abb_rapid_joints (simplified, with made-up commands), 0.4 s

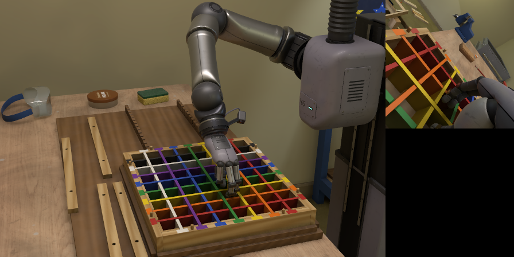R joints 114 10 61 98 -47 -25 -30, 406 183 70, 2 8 -100, -2 100 8, 33, tips 12 17 104, 20 62 105, 6 65 105, -8 34 56. Torso joints 759. Base. Camera 753 1100 636, -26 -88 -40, -96 28 0
MoveAbsJ [114.4,9.7,61.3,98.3,-47.5,-25.2,-29.6], v10, fine, tool0;
g_MoveTo 33.3;
Set_thumb [12.0,17.3,103.9];
Set_index [20.3,61.9,105.0];
Set_middle [6.0,64.5,105.3];
Set_ring [-8.4,33.7,55.6];
Set_torso [759.1];
Set_base [0.0,0.0,0.0];

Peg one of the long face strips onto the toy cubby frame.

MoveAbsJ [114.3,29.4,65.4,109.2,-47.4,-31.7,-37.7], v200, fine, tool0;
g_MoveTo 32.4;
Set_thumb [12.1,17.3,103.9];
Set_middle [5.0,62.4,105.6];
Set_ring [-8.2,33.9,55.6];
Set_base [0.0,0.1,0.0];
